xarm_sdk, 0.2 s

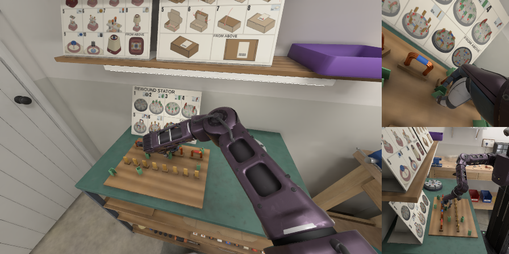R 557 44 907, 0 -1 -100, 85 -53 1, 12, tips 12 21 104, 13 54 104, 5 37 62, -8 34 55, -18 33 50. Base. Head -7 39. Camera 135 -11 1417, 77 -10 -63, -13 -99 0
arm.set_servo_cartesian([557.1, 44.3, 906.7, 179.6, 0.3, 58.1])
arm.set_gripper_position(125)
arm.move_thumb(12.1, 21.1, 104.2)
arm.move_index(13.2, 54.3, 104.5)
arm.move_middle(5.3, 37.0, 62.0)
arm.move_ring(-8.0, 34.1, 55.3)
arm.move_little(-18.3, 33.3, 50.1)
base.move(0.0, 0.0, 0.0)
head.move(-7.3, 39.3)

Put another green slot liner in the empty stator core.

arm.set_servo_cartesian([558.3, 43.5, 906.6, 179.7, 0.3, 58.0])
arm.set_gripper_position(163)
arm.move_thumb(12.3, 21.0, 104.2)
arm.move_index(11.9, 61.2, 106.0)
arm.move_middle(5.3, 37.0, 62.2)
arm.move_ring(-8.0, 34.2, 55.3)
arm.move_little(-18.1, 33.3, 49.3)
base.move(0.1, -0.1, 0.0)
head.move(-7.1, 39.5)
